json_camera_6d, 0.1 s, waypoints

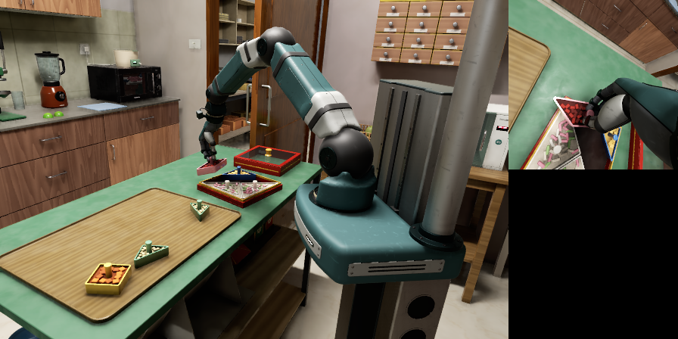R -156 -44 1271, 24 97 3, -59 12 80, 6, tips 16 36 124, 22 61 125, 4 53 125. Base. Camera 519, 4 -94 -34
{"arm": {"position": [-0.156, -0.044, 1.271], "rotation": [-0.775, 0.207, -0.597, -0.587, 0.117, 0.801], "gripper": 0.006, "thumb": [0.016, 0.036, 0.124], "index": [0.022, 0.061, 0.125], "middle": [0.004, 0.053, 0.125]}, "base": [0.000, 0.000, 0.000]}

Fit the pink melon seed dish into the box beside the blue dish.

{"arm": {"position": [-0.138, -0.046, 1.282], "rotation": [-0.863, 0.136, -0.487, -0.481, 0.080, 0.873], "gripper": 0.000, "thumb": [0.016, 0.047, 0.121], "index": [0.021, 0.052, 0.122], "middle": [0.004, 0.050, 0.123]}, "base": [0.000, 0.000, 0.000]}
